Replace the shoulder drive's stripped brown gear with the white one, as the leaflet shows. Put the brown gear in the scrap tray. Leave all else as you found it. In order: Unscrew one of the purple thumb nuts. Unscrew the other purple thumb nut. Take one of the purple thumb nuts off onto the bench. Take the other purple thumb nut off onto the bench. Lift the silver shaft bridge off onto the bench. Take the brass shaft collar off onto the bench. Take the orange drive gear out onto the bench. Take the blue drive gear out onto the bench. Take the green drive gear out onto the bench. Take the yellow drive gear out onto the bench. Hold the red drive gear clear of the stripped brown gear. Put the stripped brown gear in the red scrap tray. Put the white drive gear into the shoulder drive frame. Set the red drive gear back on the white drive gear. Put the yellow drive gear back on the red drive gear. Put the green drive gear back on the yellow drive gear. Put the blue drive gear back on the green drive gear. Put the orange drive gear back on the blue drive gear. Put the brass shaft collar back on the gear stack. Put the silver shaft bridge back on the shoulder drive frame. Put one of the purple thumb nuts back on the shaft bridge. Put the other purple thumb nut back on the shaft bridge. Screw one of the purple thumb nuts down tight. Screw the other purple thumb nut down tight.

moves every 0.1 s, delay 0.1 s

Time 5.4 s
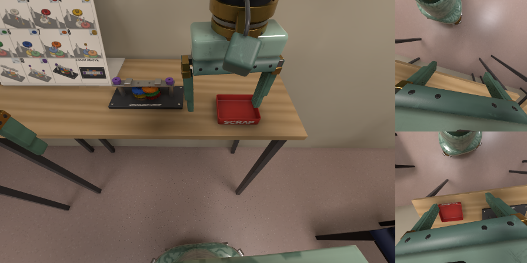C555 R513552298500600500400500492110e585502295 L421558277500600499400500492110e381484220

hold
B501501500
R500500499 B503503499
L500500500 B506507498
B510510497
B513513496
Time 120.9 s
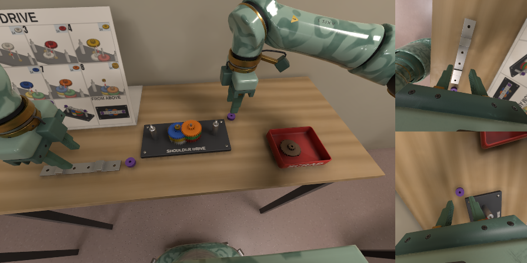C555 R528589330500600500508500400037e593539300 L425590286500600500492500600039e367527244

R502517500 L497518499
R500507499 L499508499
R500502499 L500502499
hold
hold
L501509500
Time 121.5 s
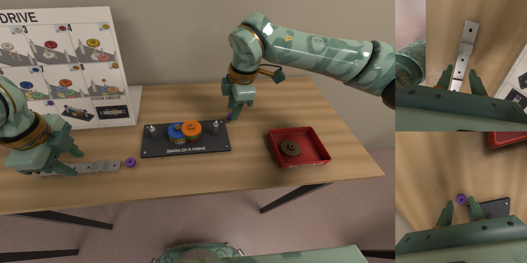C555 R529592330500600500508500400037e593542299 L425594286500600500492500600039e366529244

L501518500
L500515500
L500507499
hold
hold
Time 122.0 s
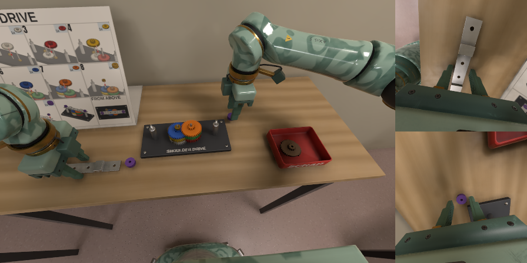C555 R529592330500600500508500400037e593541299 L425600286500600500492500600039e367531245

hold
L500499500500501500479
hold
hold
hold
hold
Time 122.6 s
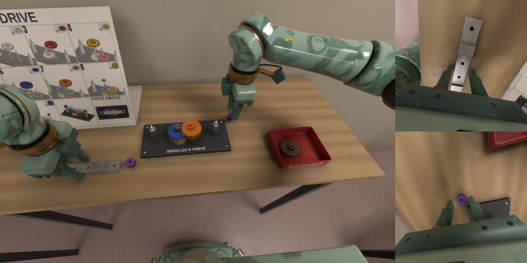C555 R529592330500600500508500400037e593541299 L425600286500600500493500600030e367531245

hold
hold
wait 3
L500493499
L500484499
L502473500
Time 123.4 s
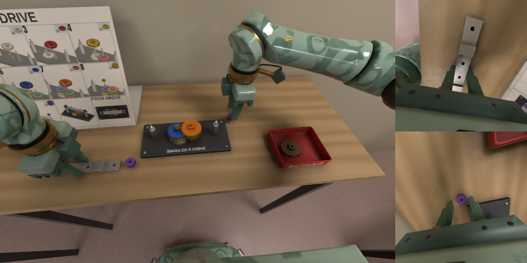C555 R529592330500600500508500400037e593541299 L425598286500600500493500600027e366530244

L506464502
L515460505500499500500e507477513
L526461509e514471525
L538472513e522473537
L547486515e530478545
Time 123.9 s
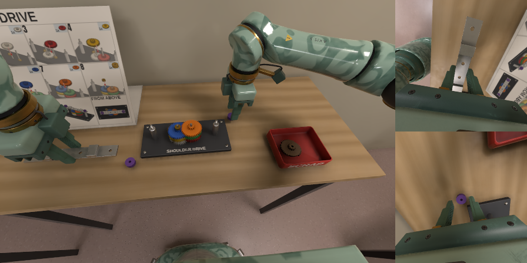C555 R529592330500600500508500400037e593541299 L433579290500600500492500600027e373518255

L550495517e537484546
L551499518e539486543
L551499517
L551499517
L551500517
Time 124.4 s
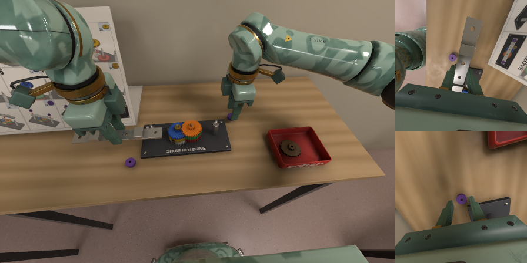C555 R529592330500600500508500400037e593542299 L460577299499600499492500600027e396510278

L551500517501499499500
L550499517
L546500516
L537503512
L526505509
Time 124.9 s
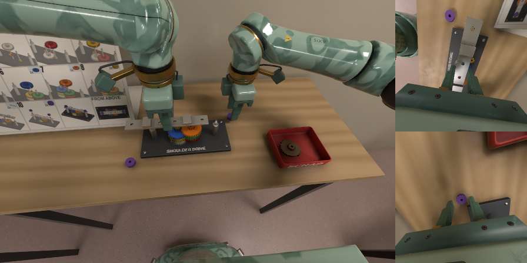C555 R529592330500600500508500400037e593542299 L487577308499600500491500600027e420510290

L514504505
L505503502
hold
hold
hold
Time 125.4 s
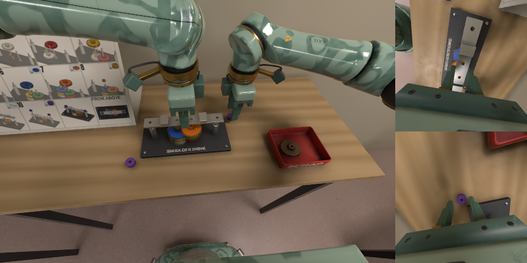C555 R529592330500600500508500400037e593542299 L492579310500600500491500600027e423511291

L500501499
L500503499
L500504499
L500503499
L500503499
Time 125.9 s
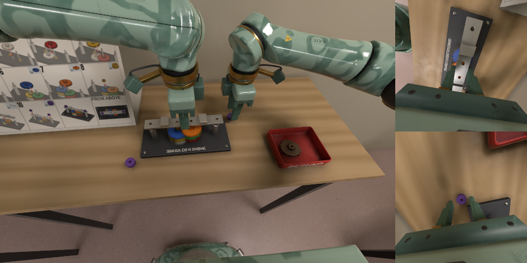C555 R529592330500600500508500400037e593542299 L492581309500600500491500600027e423512292

L500503500
hold
hold
L500499499
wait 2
L500501499
L500503499
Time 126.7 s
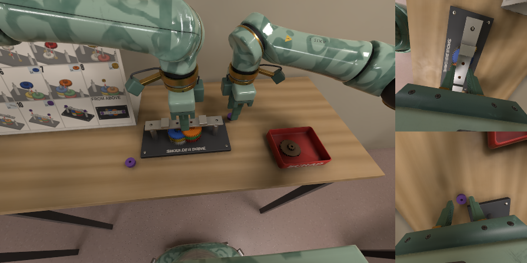C555 R529592330500600500508500400037e593542299 L492582309500600500491500600027e423513292

L500504499
L500504499
L500504499
L500503500
L500502500
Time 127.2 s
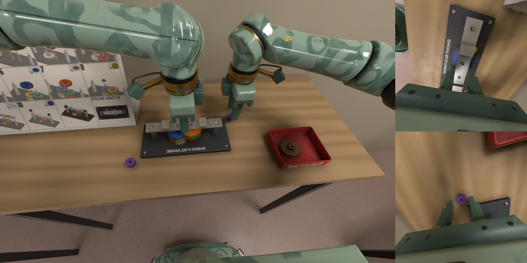C555 R529592330500600500508500400037e593542299 L492585309500600500491500600027e423514292

hold
hold
L500501499500500500512
hold
hold
hold
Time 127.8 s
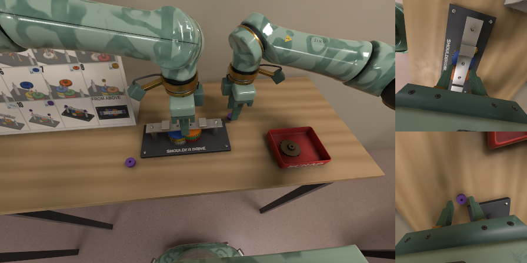C555 R529592330500600500508500400037e593542299 L492585309500600500491500600039e423515292

L500497499
L500493499
L496487497
L488482493
L477484487500500500497
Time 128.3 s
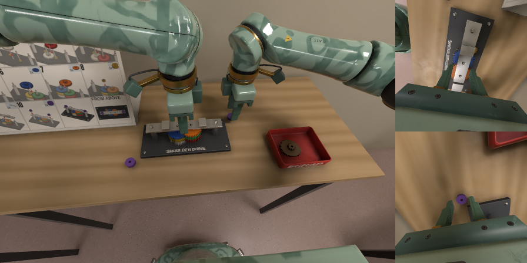C555 R529592330500600500508500400037e593542299 L490580308500600500491500600039e420511291

L466492481
L461498478
L459500476
L460503477
L460508477
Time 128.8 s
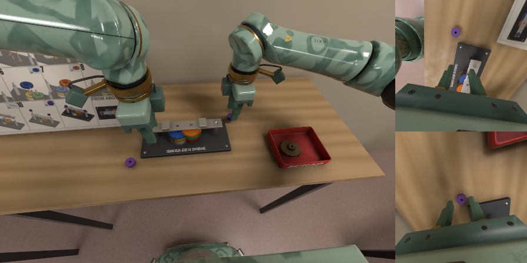C555 R529592330500600500508500400037e593542299 L469578297501600501491499600036e399510281

L465517480
L473527485
L483531490
L492527495
L497518498
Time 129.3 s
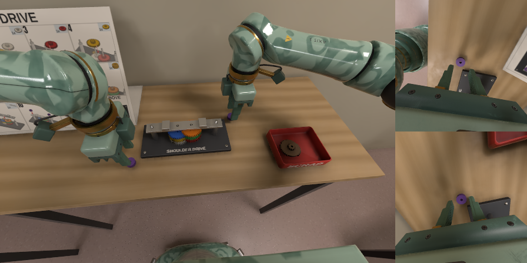C555 R529592330500600500508500400037e593542299 L457593290500600500491500600036e388520275

L499509499
L500503499
hold
hold
R500508500 L500508499
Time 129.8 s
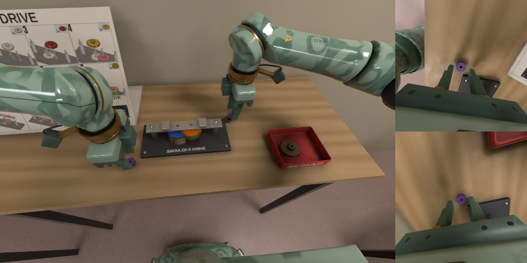C555 R529593330500600500508500400037e593542299 L457595290500600500491500600036e388521275

R499515499 L499516499
R499513499 L499513499
R500506499 L500506499500499500500
L500502499
hold
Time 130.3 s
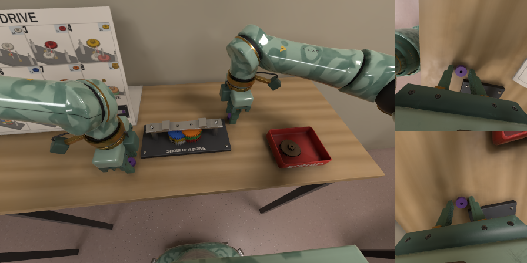C555 R528598330500600500508500400037e593545299 L457600290500600500491500600036e388525276

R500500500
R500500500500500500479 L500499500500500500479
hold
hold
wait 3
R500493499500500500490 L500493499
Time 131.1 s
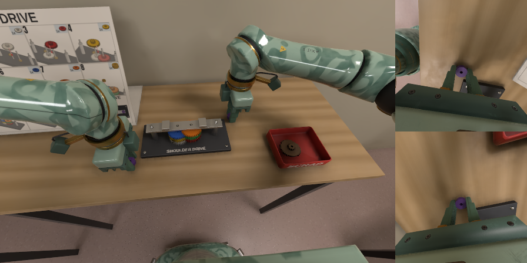C555 R529598330500600500508500400023e593545299 L457600290500600500491500600025e388525276

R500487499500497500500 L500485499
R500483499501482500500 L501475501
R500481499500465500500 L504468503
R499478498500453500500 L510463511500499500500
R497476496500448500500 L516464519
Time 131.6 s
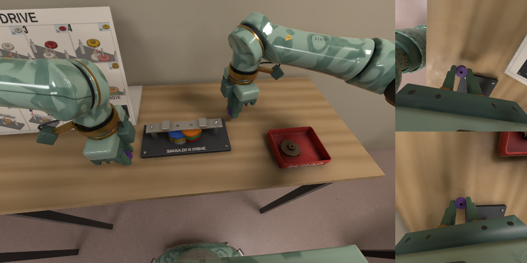C555 R528589330500600500552500415023e593536300 L459585292500600500490500599025e390515275

R494476493500446500500 L522474527
R492478490500446500500 L525487531500499500490
R490482487500446500500 L522496528500499500490
R487486484500445500500 L517500521500499500490
R485490481500445500500 L509501511501500499490
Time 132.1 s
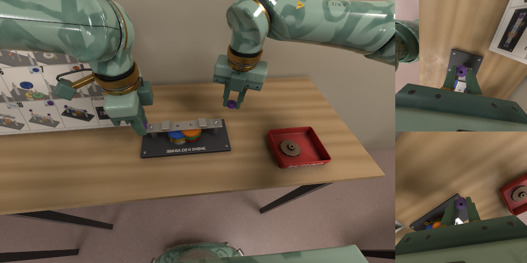C555 R524579325500600501600500491024e591525300 L469578306499600499488501599023e403511283

R485494480499446500500 L503501504501500499500
R485497480499446500500 L501500501
R486499482500446500500
R488499485500445501500
R491500488499449501500
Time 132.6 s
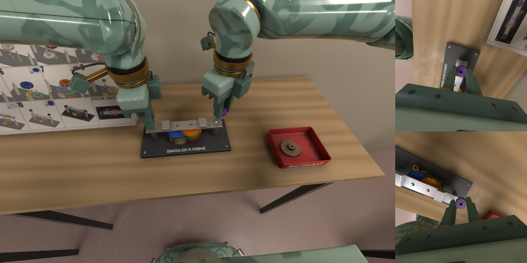C555 R515577314500600500548500588024e586519301 L471578308500600500488500599023e403511284

R495501493500466500500 L500500499
R498500498500485500500
R500500499500495500500
hold
hold
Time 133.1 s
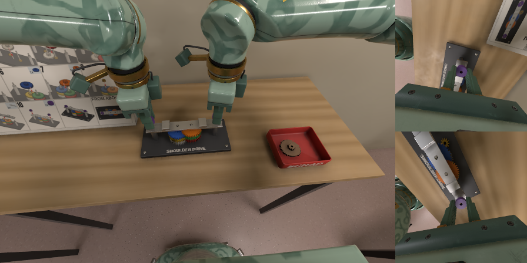C555 R514577312500600500517500598024e585518301 L471579308500600500488500599023e403512284

hold
R500501499 L500502499
R500503499 L500503499
R500503499 L500503500
R500503500 L500503500
R500503500 L500503499
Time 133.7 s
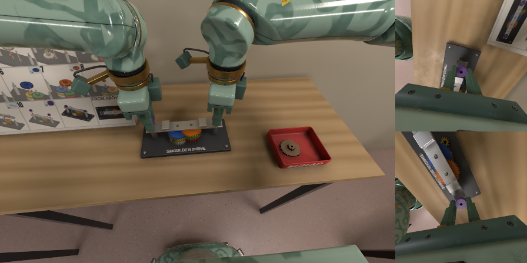C555 R514578312500600500517500598024e584519301 L471580308500600500488500599023e403513284

R500503499 L500503499
R500503499
hold
hold
hold
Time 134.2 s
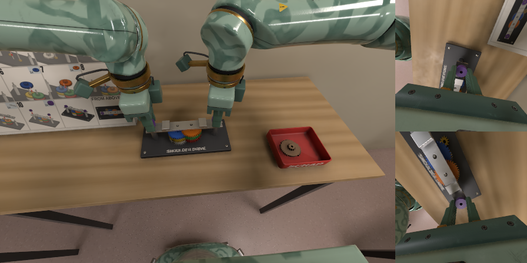C555 R514580312500600500517500598024e584519301 L471581308500600500488500599023e403513284

R500501500 L500502500
R501503500500504500500 L500504500500504500500
R500502499500525500500 L500503499500525500500
R501502499500547500500 L500500499501547501500
R500502499500557500500 L499500499501556501500
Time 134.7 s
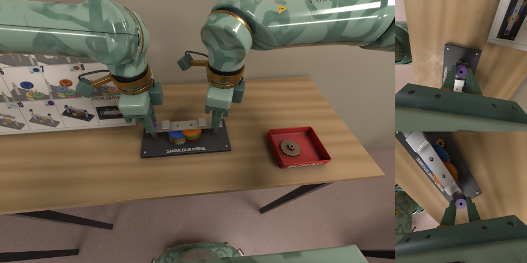C555 R514580312500600500542500591024e585521302 L471582308500600500514500599023e403517285

R500502500500559500500 L499500499501558500500
R500502500500559500500 L499500500501559500500
R500502500500559500500 L499500500501559501500
R500502500500559500500 L499500500501559501500
R500502500500559500500 L500500500501559500500
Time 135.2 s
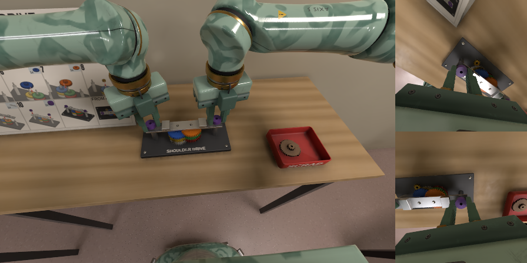C555 R514580312500600500600500503024e585527303 L471582307500600500595500531023e401529287

R500502500500560500500 L500501500501558500500
R500502500500560500500 L500501500501558500500
R500501501500559500500e498519501 L500501500500559500500
R500501501500559500500 L500501500500559500500
R500501501500559500500 L500501500501558500500
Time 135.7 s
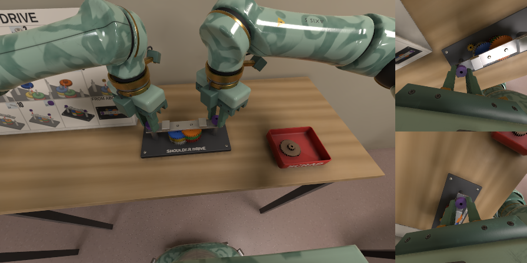C555 R514580312500600500546500411024e584536303 L470582307500600499569500428023e402540287

R500501501500555500500 L500501500500554500500e505523501
R500501501500535500500 L500501500500534500500
R500501501500513500500 L501501500501512500500
hold
hold
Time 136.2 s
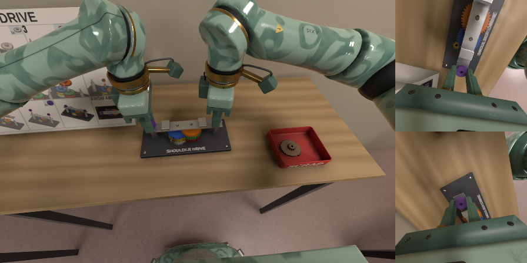C555 R514580312500600500483500401024e583540303 L470582308500600500512500401023e403545287

R500500500500475501510 L501498499500475500510
R500499500500450500508 L501495499500450500500
R500497500500442500500 L501495499501441500500
R500495499500442500500 L501497498501441500500
R500497499500442500500 L501499499500442499500e497482498
